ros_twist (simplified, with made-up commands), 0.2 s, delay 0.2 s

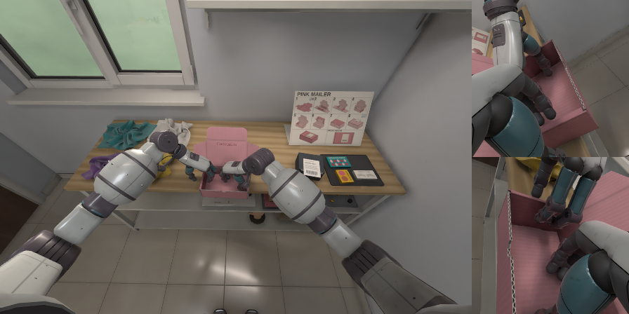R 594 25 783, -1 -1 -100, 55 84 -1, 57, tips 22 19 153, 30 97 154, 6 96 154. L 589 169 825, 0 3 -100, -5 100 3, 46, tips 21 -24 153, 30 -91 154, 6 -91 154. Base. Head 1 50. Camera 142 1 1514, 64 1 -77, 2 -100 0

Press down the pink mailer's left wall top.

right_twist: {linear: {x: -0.004, y: -0.003, z: -0.013}, angular: {x: -0.03, y: 0.01, z: 0.00}}
right_gripper: {position: 0.057}
right_thumb: {thumb_x: 0.000, thumb_y: 0.000, thumb_z: 0.000}
right_index: {index_x: 0.000, index_y: 0.000, index_z: 0.000}
right_middle: {middle_x: 0.000, middle_y: 0.000, middle_z: 0.000}
left_twist: {linear: {x: 0.004, y: 0.045, z: 0.012}, angular: {x: 0.11, y: 0.01, z: -0.10}}
left_gripper: {position: 0.046}
left_thumb: {thumb_x: 0.000, thumb_y: 0.000, thumb_z: 0.000}
left_index: {index_x: 0.000, index_y: 0.000, index_z: 0.000}
left_middle: {middle_x: 0.000, middle_y: 0.000, middle_z: 0.000}
cmd_vel: {linear: {x: 0.000, y: 0.000}, angular: {z: 0.00}}
head: {pan: 0.00, tilt: 0.00}
